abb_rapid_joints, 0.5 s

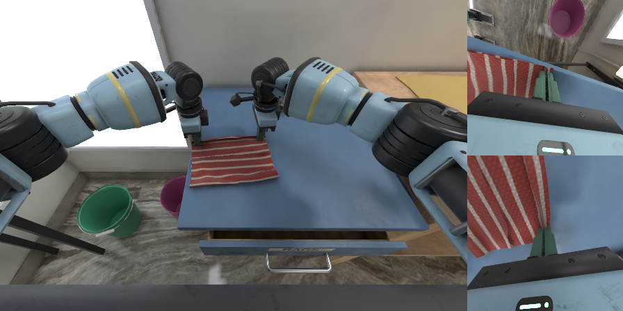R joints 112 12 -86 60 -98 87 -49, 630 -88 135, 0 0 -100, 99 10 0, 2. L joints 112 20 -86 71 82 -88 -33, 607 118 135, -1 0 -100, 99 11 -1, 2. Torso joints 356. Base. Head 0 52. Camera 206 0 571, 62 0 -79, 0 -100 0
T_ROB_R: MoveAbsJ [112.0,12.3,-86.1,59.7,-98.1,87.4,-48.7], vmax, fine, tool0;
T_ROB_R: g_MoveTo 2.2;
T_ROB_L: MoveAbsJ [111.6,20.0,-86.5,71.1,82.2,-87.8,-32.6], vmax, fine, tool0;
T_ROB_L: g_MoveTo 2.4;
Set_torso [356.3];
Set_base [0.0,0.0,0.0];
Set_head [0.0,51.9];

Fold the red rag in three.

T_ROB_R: MoveAbsJ [114.5,17.2,-84.9,71.5,-97.3,90.5,-41.0], vmax, fine, tool0;
T_ROB_R: g_MoveTo 3.4;
T_ROB_L: MoveAbsJ [114.0,23.4,-84.6,80.7,83.1,-91.3,-27.2], vmax, fine, tool0;
T_ROB_L: g_MoveTo 5.4;
